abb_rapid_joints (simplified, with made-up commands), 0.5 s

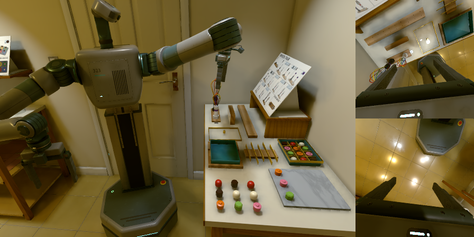R joints 61 50 -69 128 -106 100 -107, 466 -237 78, 0 0 -100, 0 100 0, 128. L joints 112 29 72 130 -115 -81 77, 82 595 282, -6 -8 -100, 83 -55 0, 128. Torso joints 730. Base. Camera 1152 160 635, -88 14 -45, 18 98 -6
T_ROB_R: MoveAbsJ [60.7,49.9,-68.5,128.1,-105.7,99.7,-106.7], v10, fine, tool0;
T_ROB_R: g_MoveTo 128.0;
T_ROB_L: MoveAbsJ [112.3,29.0,71.8,129.7,-114.7,-81.5,76.5], v10, fine, tool0;
T_ROB_L: g_MoveTo 127.7;
Set_torso [729.8];
Set_base [0.0,0.0,0.0];

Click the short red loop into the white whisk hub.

T_ROB_R: MoveAbsJ [60.7,50.0,-68.5,128.3,-105.7,99.7,-106.6], v10, fine, tool0;
T_ROB_L: MoveAbsJ [105.9,15.1,79.7,131.3,-110.9,-84.7,89.8], v300, fine, tool0;
T_ROB_L: g_MoveTo 127.6;
Set_base [0.0,0.1,0.0];
